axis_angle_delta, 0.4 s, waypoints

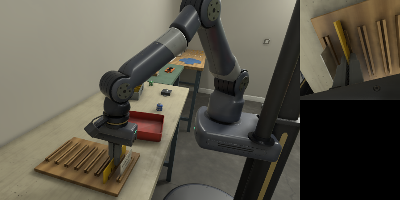R 407 422 44, 1 1 -100, 100 -5 1, 3. Base. Camera 231 855 421, 18 -91 -37, -97 -23 8

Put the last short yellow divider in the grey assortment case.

position: 0.0 -0.1 2.2; gripper: 0.0
